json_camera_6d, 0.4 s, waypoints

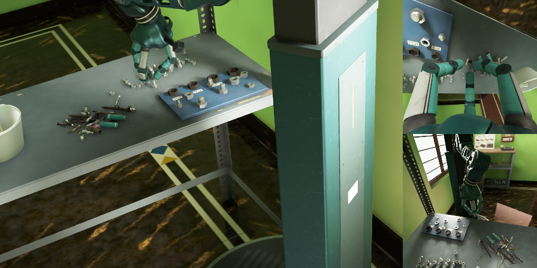R -131 -145 1635, -13 81 58, -96 5 -29, 19, tips 0 -22 150, 14 8 149, -14 8 149. Base. Camera 1566, -12 -84 -54
{"arm": {"position": [-0.131, -0.145, 1.635], "rotation": [0.261, 0.589, -0.765, -0.956, 0.051, -0.288], "gripper": 0.019, "thumb": [0.000, -0.022, 0.150], "index": [0.014, 0.008, 0.149], "middle": [-0.014, 0.008, 0.149]}, "base": [0.000, 0.000, 0.000]}

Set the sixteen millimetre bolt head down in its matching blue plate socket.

{"arm": {"position": [-0.015, -0.168, 1.646], "rotation": [0.450, 0.437, -0.778, -0.885, 0.333, -0.325], "gripper": 0.029, "thumb": [0.000, -0.023, 0.153], "index": [0.019, 0.011, 0.152], "middle": [-0.020, 0.011, 0.152]}, "base": [0.000, 0.000, 0.000]}
